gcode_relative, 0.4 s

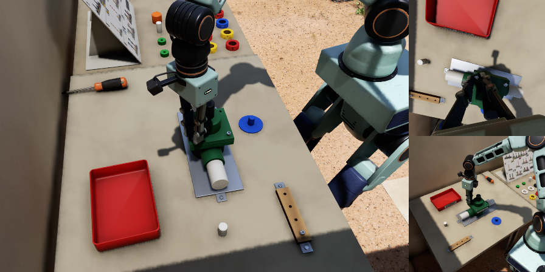R 522 -4 120, 0 1 -100, 32 -95 -1, 21. Base. Camera 726 516 717, -27 -62 -74, -92 40 1

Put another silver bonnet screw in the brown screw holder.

G91 G1 X0.8 Y-0.7 Z-4.9
